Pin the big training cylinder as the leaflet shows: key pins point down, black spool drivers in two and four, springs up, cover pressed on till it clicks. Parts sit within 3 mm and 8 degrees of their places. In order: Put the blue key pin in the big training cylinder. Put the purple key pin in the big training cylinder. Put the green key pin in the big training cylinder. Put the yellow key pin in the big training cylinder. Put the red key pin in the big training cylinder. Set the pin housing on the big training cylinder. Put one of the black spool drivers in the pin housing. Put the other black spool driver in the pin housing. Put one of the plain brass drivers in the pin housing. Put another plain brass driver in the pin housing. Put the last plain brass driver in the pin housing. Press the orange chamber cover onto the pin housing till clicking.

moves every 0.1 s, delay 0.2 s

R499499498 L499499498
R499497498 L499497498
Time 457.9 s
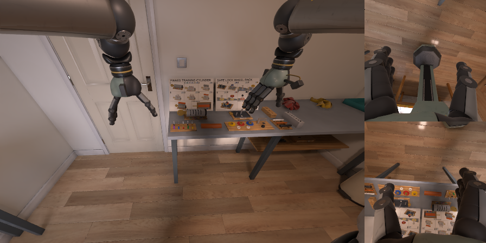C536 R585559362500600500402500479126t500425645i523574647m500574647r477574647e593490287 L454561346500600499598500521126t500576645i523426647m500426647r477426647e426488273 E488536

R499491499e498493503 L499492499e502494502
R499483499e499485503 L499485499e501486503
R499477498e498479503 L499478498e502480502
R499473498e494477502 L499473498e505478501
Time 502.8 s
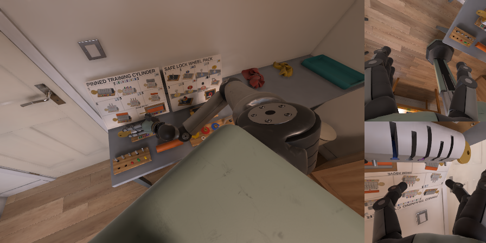C555 R440641349428541556438498421105t500439648i523602629m500561649r477603629e552587351 L373564254501600499575500566126t500576645i523426647m500426647r477426647e392487181 E459556

hold
hold
R500498498497500495500t500502499m500497499
R500497497493500491500t500506500m500493500
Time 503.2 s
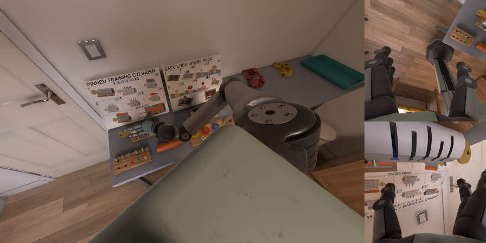C555 R440641349428541556438498421126t500426645i523602629m500573647r477603629e552587351 L373564254501600499575500566126t500576645i523426647m500426647r477426647e392487181 E459556

R501496497492500491500t500508500m500491500
R502498497493500492500t500510500m500491500
R502498497494500492500t500509500m500490500
R502498497494500492500t500508499m500490499
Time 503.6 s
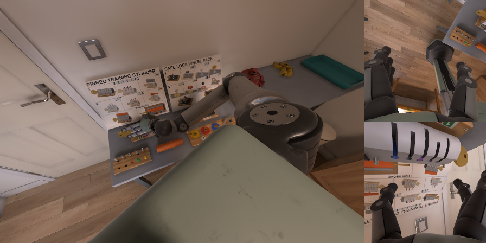C555 R440640348434555551438498422111t500434646i523602629m500563647r477603629e556581354 L373564254501600499575500566126t500576645i523426647m500426647r477426647e392487181 E459556

R502499497494500492500t500506499m500489499
R501500498494500492500t500506500m500489500e486508499
R502500498493500491500t500507500m500489500
R502499498492500490500t500508500m500489500e470503502
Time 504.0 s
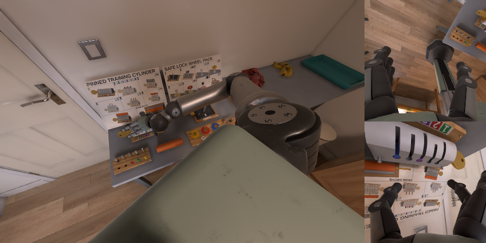C555 R440639347441566546438498422090t500442645i523602629m500550646r477603629e554583353 L373564254501600499575500566126t500576645i523426647m500426647r477426647e392487181 E459556

R502499498492501489500t500509500m500489500e465495506
R501498498492501489500t500509500m500489500
R501499498492501488500t500509500m500489500e467487507
R502499498491501488500t500509500m500489500e469479507
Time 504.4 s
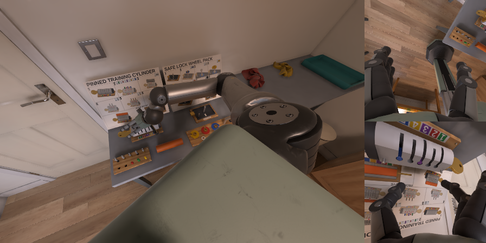C556 R441639347451578538437498422068t500451645i523602629m500537647r477603629e542582355 L373564253501600499575500566126t500576645i523426647m500426647r477426647e392487181 E459556

R502498498491501488500t500509500m500495500e472475507
R501498497492500489500t500509500m500496500e475476505
R500498497492500489500t500510500e476477504
R501498498491501489500t500511500e477478502
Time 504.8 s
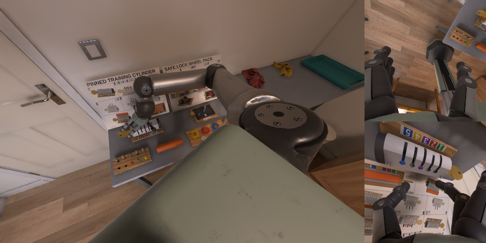C556 R441639346466590527436499423049t500461645i523602629m500528647r477603629e531572357 L373564253501600499575500566126t500576645i523426647m500426647r477426647e392487181 E459556

R501498495492501490500t500503499m500495499r500499501e479479501
R501498490493500491500t500501499m500499500r500499500e480479500
R501499482494500492500t500503499m500501500r500500499e479479499
R500501474494500494500m500498500r500501500e477479497
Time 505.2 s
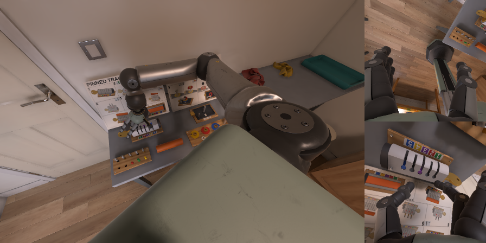C556 R441639343480597516435500424039t500468645i523602629m500524646r477602630e522563358 L373564253501600499575500566126t500576645i523426647m500426647r477426647e392487181 E459556

R499503467495500495500t500507499i500496503m500491498r500499501e475480495
R499504463496500495500t500501500i500500499m500501500r500501500e471481492
R499504461496500495500t500501501i500501499e470483490
R498504461496501496500i500503498e471482489
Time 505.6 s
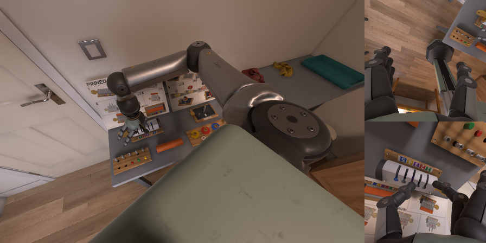C556 R441640329489599509435500424030t500472644i523600631m500521645r477602629e511554356 L373564253501600499575500566126t500576645i523426647m500426647r477426647e392487181 E459556

R498505461496501496500e471482488
R499506462496500496500e472484486
R500510464496500496500e473486485
R500515469497500496500e475495485
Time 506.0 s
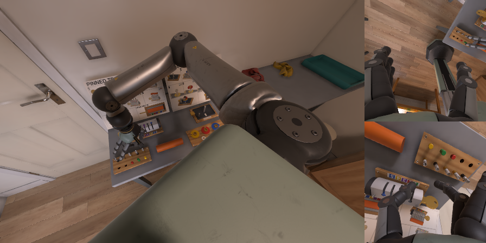C555 R440643312495600504435499424036t500472645i523603629m500526646r477603629e498546350 L373564253501600499575500566126t500576645i523426647m500426647r477426647e392487181 E459556

R499519475498500497500
R500520480498500498500
R501520488
R501517495
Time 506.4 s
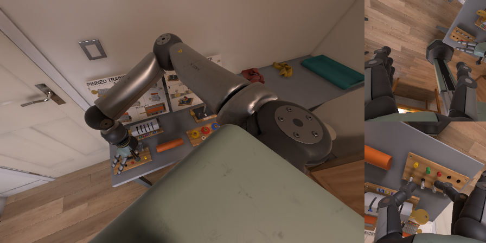C555 R440651301500600500435500424036t500472645i523603629m500526646r477603629e489548344 L373564253501600499575500566126t500576645i523426647m500426647r477426647e392487181 E459556

R501510499
hold
hold
hold
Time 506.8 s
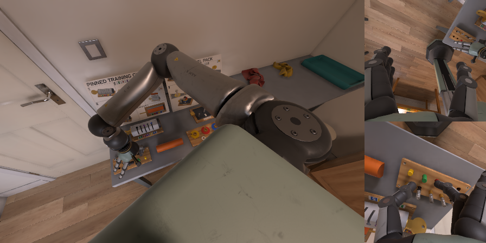C555 R439656299500600500435500424036t500472645i523603629m500526646r477603629e488552343 L373564253501600499575500566126t500576645i523426647m500426647r477426647e392487181 E459556

hold
hold
R502499501
hold
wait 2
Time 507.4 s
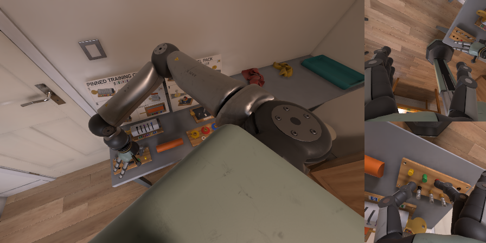C555 R440656300500600500435500424036t500472645i523603629m500526646r477603629e488551344 L373564253501600499575500566126t500576645i523426647m500426647r477426647e392487181 E459556

R502501500t500504500m500497501
R502503500t500506500m500496501
R502503500m500495500
R501503500t500503500m500497500
R501504500t500504499i500499501m500493498r500499501
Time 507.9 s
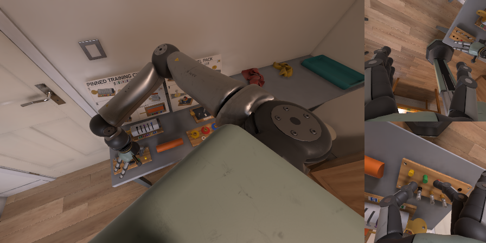C555 R440657300500600500435500424028t500477645i523603629m500522647r477603629e488552344 L373564253501600499575500566126t500576645i523426647m500426647r477426647e392487181 E459556

R502505500t500502500i500499500m500498500r500499500
R502507500t500503499m500497499
R501508500t500506498i500498501m500492498r500498502
R501506500t500503500i500503497m500498500r500503498
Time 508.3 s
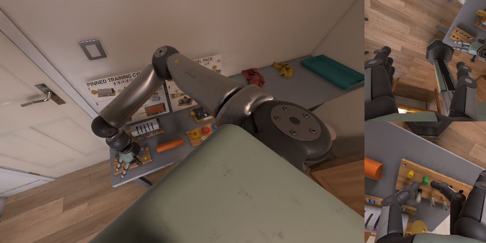C555 R440660300500600500435500424021t500479645i523600632m500518646r477600631e488554343 L373564253501600499575500566126t500576645i523426647m500426647r477426647e392487181 E459556

Rt500503501m500497501
Rt500503501m500498501
Rt500504501m500497501
Rt500505500m500496500
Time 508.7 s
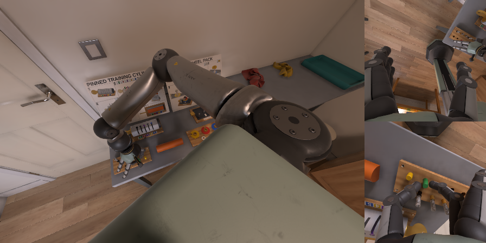C555 R440661300500600500435500424013t500483645i523599633m500514646r477601631e488555343 L373564253501600499575500566126t500576645i523426647m500426647r477426647e392487181 E459556

Rt500502499m500497499
Rt500505497i500502498m500491496r500500499
R501498500t500509496i500498501m500485493r500497503
R501491499t500510496i500495504m500485493r500494505
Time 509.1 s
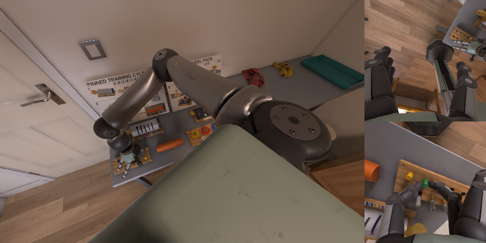C555 R440661300500600500435500424008t500486645i523599633m500512646r477600631e488555343 L373564253501600499575500566126t500576645i523426647m500426647r477426647e392487181 E459556

R502482499i500495504r500493505
R502470500i500497502r500493505e502480503
R501462503i500498501r500495504e504474503 Le500500503
R498463515500498500500i500498501r500494504e509472506
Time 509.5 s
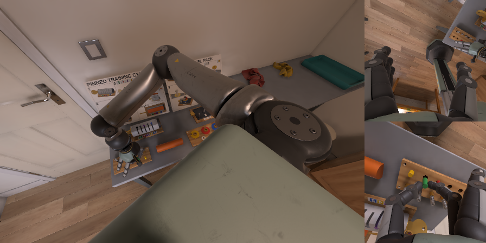C555 R440654300500600500435500424007t500487644i523591639m500511646r477592638e489550344 L373564253501600499575500566126t500576645i523426647m500426647r477426647e392487181 E459556

R496470529500496500500i500496502e512467506
R493482542500494500500i500495503r500497502e513473506
R492494549500493500500i500494503r500498501e512488506
R491500551500493500500e512496507
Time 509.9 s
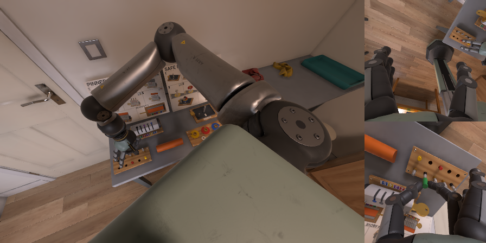C555 R438641311500600500439500421007t500487644i523587641m500511646r477587641e493537347 L373564254501600499575500566126t500576645i523426647m500426647r477426647e392487181 E459556

R492500551500493501500i500496502e509498505
R491499550500492501500i500495502r500498501e508502505
R492499548500493500500
R495503535500495500500
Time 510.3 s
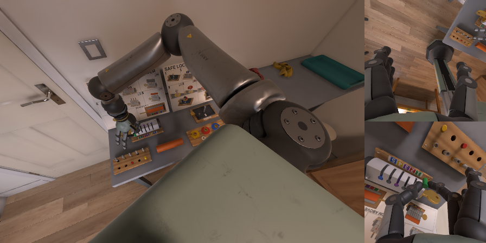C556 R433641334499600499448499414007t500487644i523581644m500511646r477585642e498536349 L373564253501600499575500566126t500576645i523426647m500426647r477426647e392487181 E459556

R497506522501496501500i500498501r500498501
R500505510
hold
hold
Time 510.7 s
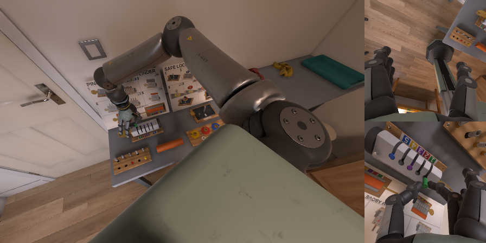C556 R431643345499600499454499411007t500487644i523578645m500511646r477583643e498538349 L373564253501600499575500566126t500576645i523426647m500426647r477426647e392487181 E459556

hold
hold
Rr500498501
R501502500
R501505499499500499500
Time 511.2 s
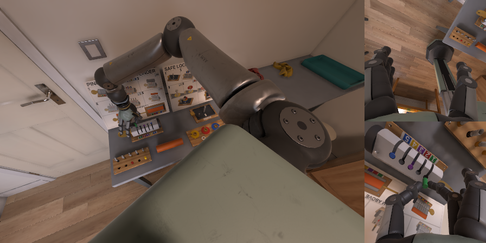C556 R431643345499600500453499411007t500487644i523577645m500511646r477582644e498538349 L373564253501600499575500566126t500576645i523426647m500426647r477426647e392487181 E459556

R501508499
R501509499
R501508499
R501507500
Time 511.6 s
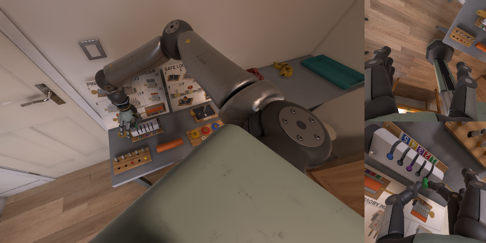C556 R431647344500600499453499412007t500487644i523577645m500511646r477581644e497540349 L373564253501600499575500566126t500576645i523426647m500426647r477426647e392487181 E459556

R502506500
R502503500
hold
hold
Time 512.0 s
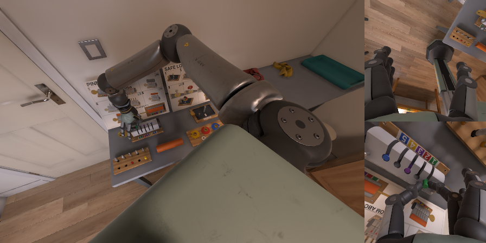C556 R431649344500600499454499411007t500487644i523577645m500511646r477581644e496542349 L373564253501600499575500566126t500576645i523426647m500426647r477426647e392487181 E459556

hold
Rt500505498m500492497
R501498500t500499500m500499500
Rm500501500
Rt500499500
Rt500499500m500501500
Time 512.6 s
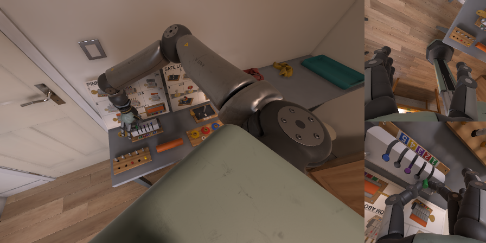C556 R431649345500600499453499411009t500486644i523577645m500512646r477581644e496542349 L373564253501600499575500566126t500576645i523426647m500426647r477426647e392487181 E459556

Rt500499500
R501498499t500496500m500504500
R501496499
R502491500i500508496r500507496
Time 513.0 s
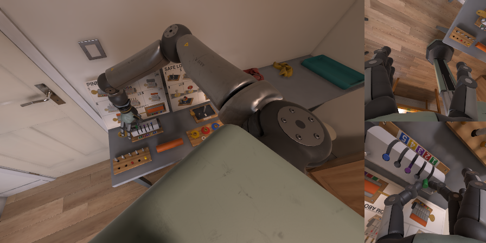C556 R431649345500600499453499412011t500484645i523577645m500514646r477581644e496542349 L373564253501600499575500566126t500576645i523426647m500426647r477426647e392487181 E459556

R503487498t500498500i500514492m500502500r500513492
R507485488500502500500i500516490r500516489
R511487475500504500500i500513491m500501500r500512492
R515492464500505500500t500499500i500509494r500509493
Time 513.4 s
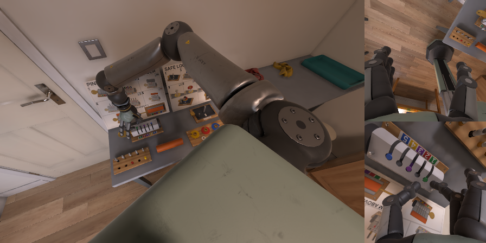C556 R432645343500600499453499412018t500481645i523587640m500517646r477590639e498539350 L373564253501600499575500566126t500576645i523426647m500426647r477426647e392487181 E459556

R519497457500507500500i500506496r500506495e504499502
R520499455500507500500i500505497
R519500455500507500500i500504497
R520503455500508499500r500501499
